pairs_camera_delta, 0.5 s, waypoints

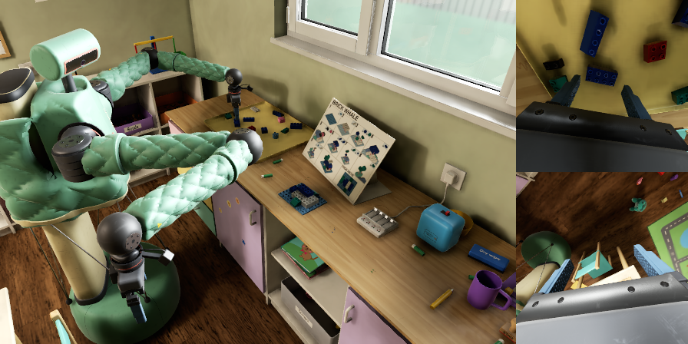R -279 296 894, 3 81 58, 24 56 -79, 110. L -117 -314 2037, 3 82 58, 14 57 -81, 75. Camera 1712, -3 -81 -58

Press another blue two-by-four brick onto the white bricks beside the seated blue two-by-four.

R: position x=+1 y=+0 z=+0 | L: position x=+0 y=+0 z=+3 rotation rx=+0.2 ry=-0.1 rz=+0.0
